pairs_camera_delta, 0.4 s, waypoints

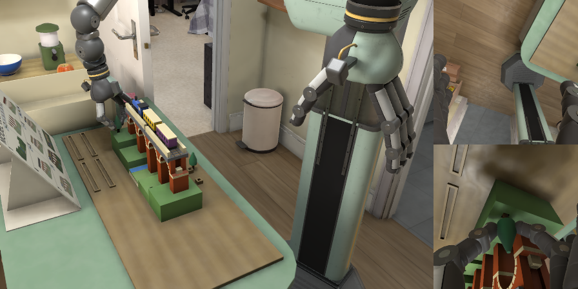R -301 -65 1269, 21 87 45, 50 -49 72, 16, tips 0 -17 144, 23 85 142, 0 17 146, -23 82 144. L 175 -14 570, -2 85 53, -76 -35 54, 126, tips 0 76 145, 23 -74 147, 0 -74 147, -23 -74 147. Base. Camera 729, 2 -85 -53

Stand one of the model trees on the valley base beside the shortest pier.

R: position x=+0 y=+9 z=+5 rotation rx=+0.4 ry=-0.1 rz=+0.2 grip=-15 thumb thumb_x=+0 thumb_y=+17 thumb_z=-7 index index_x=+0 index_y=+0 index_z=+0 middle middle_x=+0 middle_y=-26 middle_z=-12 ring ring_x=+0 ring_y=+0 ring_z=+0 | L: position x=+0 y=+0 z=+0 rotation rx=+0.1 ry=+0.0 rz=+0.0 | base forward=+0 left=+0 turn_left=+0.0
